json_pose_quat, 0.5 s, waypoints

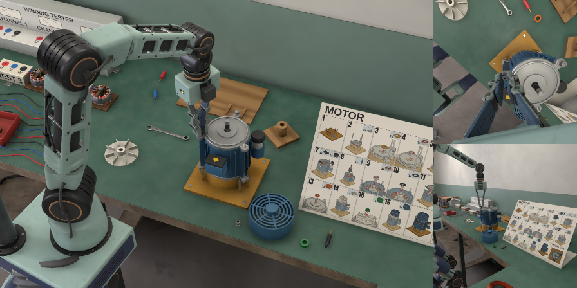R 400 -112 208, 0 0 -100, 94 -34 0, 9. Camera -557 -752 1358, 58 36 -73, 51 -86 -2
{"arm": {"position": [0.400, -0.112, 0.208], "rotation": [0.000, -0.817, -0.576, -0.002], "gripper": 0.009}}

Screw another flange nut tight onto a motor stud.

{"arm": {"rotation": [0.001, -1.000, -0.024, -0.001], "gripper": 0.000}}
